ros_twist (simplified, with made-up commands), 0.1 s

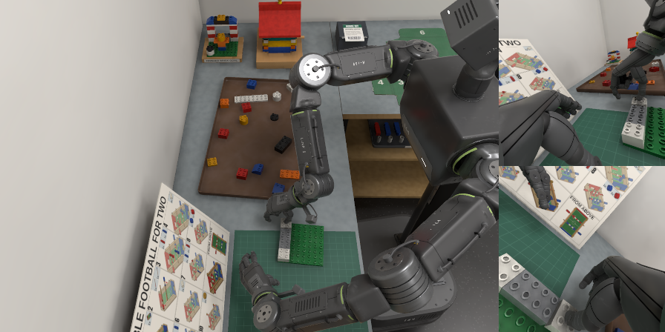R 504 43 41, 1 0 -100, 97 -26 1, 23, tips 13 15 104, 13 64 105, 5 37 62, -8 34 55, -18 33 50. L 570 196 66, -28 -51 -81, -56 78 -30, 81, tips 13 10 103, 18 -89 104, 3 -90 105, -11 -90 102, -24 -88 86. Base. Camera 626 634 1093, -5 -61 -79, -99 14 -5

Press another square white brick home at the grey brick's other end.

right_twist: {linear: {x: -0.012, y: 0.003, z: -0.077}, angular: {x: 0.00, y: 0.00, z: 0.00}}
right_gripper: {position: 0.023}
right_thumb: {thumb_x: 0.000, thumb_y: 0.000, thumb_z: 0.000}
right_index: {index_x: 0.000, index_y: 0.000, index_z: 0.000}
right_middle: {middle_x: 0.000, middle_y: 0.000, middle_z: 0.000}
right_ring: {ring_x: 0.000, ring_y: 0.000, ring_z: 0.000}
right_little: {little_x: 0.000, little_y: 0.000, little_z: 0.000}
left_twist: {linear: {x: -0.006, y: -0.001, z: 0.004}, angular: {x: 0.00, y: 0.00, z: 0.00}}
left_gripper: {position: 0.081}
left_thumb: {thumb_x: 0.000, thumb_y: 0.000, thumb_z: 0.000}
left_index: {index_x: 0.000, index_y: 0.000, index_z: 0.000}
left_middle: {middle_x: 0.000, middle_y: 0.000, middle_z: 0.000}
left_ring: {ring_x: 0.000, ring_y: 0.000, ring_z: 0.000}
left_little: {little_x: 0.000, little_y: 0.000, little_z: 0.000}
cmd_vel: {linear: {x: 0.000, y: 0.000}, angular: {z: 0.00}}
